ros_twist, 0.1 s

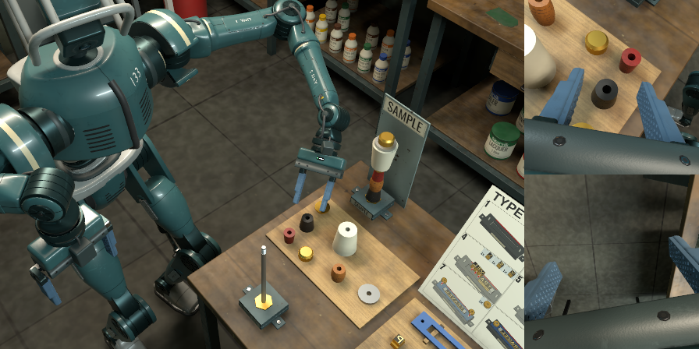R 375 -301 327, 0 0 -100, 0 100 0, 110. L 482 222 87, 24 -72 -65, -96 -30 -3, 55. Base. Camera 930 -503 1168, -41 50 -76, 77 63 0

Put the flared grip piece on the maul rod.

right_twist: {linear: {x: 0.000, y: 0.000, z: 0.000}, angular: {x: 0.00, y: 0.00, z: 0.00}}
right_gripper: {position: 0.110}
left_twist: {linear: {x: 0.008, y: 0.004, z: -0.021}, angular: {x: -0.09, y: 0.04, z: 0.10}}
left_gripper: {position: 0.055}
cmd_vel: {linear: {x: 0.000, y: 0.000}, angular: {z: 0.00}}
